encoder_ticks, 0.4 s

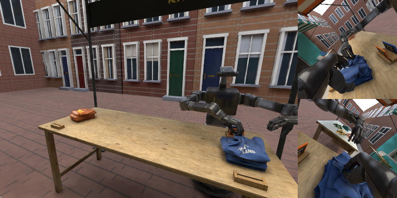R joints 93 20 -76 70 112 -52 -39, 597 61 118, 5 31 -95, 17 93 32, 0, tips 16 43 122, 21 59 125, 4 56 125, -12 53 122, -28 55 109. L joints 93 43 -63 51 133 -91 -74, 599 256 175, 2 -43 -90, -5 90 -43, 59, tips 15 -9 124, 21 -84 125, 4 -84 125, -12 -85 122, -28 -87 110. Torso joints 183. Base. Camera 1588 -155 545, -90 -38 -22, -39 92 0
3108,2270,1185,2846,3328,1451,1600,0,16,43,122,21,59,125,4,56,125,-12,53,122,-28,55,109,3110,2540,1333,2624,3565,1016,1210,59,15,-9,124,21,-84,125,4,-84,125,-12,-85,122,-28,-87,110,183,0,0,2048

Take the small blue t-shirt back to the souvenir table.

3084,2292,1202,2865,3339,1455,1571,0,17,53,118,20,50,122,4,52,123,-12,53,122,-28,55,109,3110,2540,1333,2624,3565,1016,1210,60,15,-9,124,21,-84,125,4,-84,125,-12,-85,122,-28,-87,110,183,0,0,2048
